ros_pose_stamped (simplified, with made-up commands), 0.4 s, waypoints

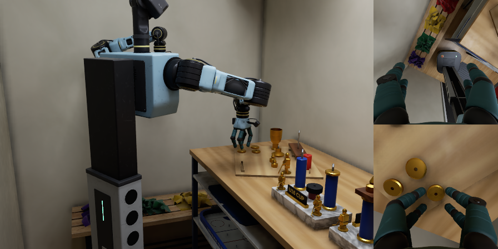R 518 -154 47, 0 0 -100, -100 -2 0, 36, tips 19 -26 131, 19 26 131, -19 26 131, -19 -26 131. L 369 242 342, 0 0 -100, 0 -100 0, 112, tips 19 66 131, 19 -66 131, -19 -66 131, -19 66 131. Base. Camera -836 -1069 534, 71 67 -23, 68 -73 -1
right_pose: {position: {x: 0.5180, y: -0.1543, z: 0.0466}, orientation: {x: 0.714, y: -0.700, z: 0.000, w: 0.001}}
right_gripper: {position: 0.0358}
right_thumb: {thumb_x: 0.0185, thumb_y: -0.0263, thumb_z: 0.1314}
right_index: {index_x: 0.0186, index_y: 0.0257, index_z: 0.1311}
right_middle: {middle_x: -0.0186, middle_y: 0.0259, middle_z: 0.1311}
right_ring: {ring_x: -0.0186, ring_y: -0.0263, ring_z: 0.1309}
left_pose: {position: {x: 0.3686, y: 0.2423, z: 0.3423}, orientation: {x: 1.000, y: 0.000, z: -0.001, w: 0.000}}
left_gripper: {position: 0.1117}
left_thumb: {thumb_x: 0.0186, thumb_y: 0.0661, thumb_z: 0.1310}
left_index: {index_x: 0.0186, index_y: -0.0661, index_z: 0.1311}
left_middle: {middle_x: -0.0186, middle_y: -0.0661, middle_z: 0.1311}
left_ring: {ring_x: -0.0186, ring_y: 0.0661, ring_z: 0.1310}
base: {forward: 0.0000, left: 0.0000, turn_left: 0.000}

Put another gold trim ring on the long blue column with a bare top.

right_pose: {position: {x: 0.5182, y: -0.1551, z: 0.0240}, orientation: {x: 0.717, y: -0.697, z: 0.001, w: -0.002}}
right_index: {index_x: 0.0186, index_y: 0.0258, index_z: 0.1311}
right_middle: {middle_x: -0.0186, middle_y: 0.0256, middle_z: 0.1311}
left_pose: {position: {x: 0.3686, y: 0.2425, z: 0.3423}, orientation: {x: 1.000, y: 0.001, z: -0.001, w: 0.000}}
base: {forward: 0.0000, left: -0.0001, turn_left: 0.000}
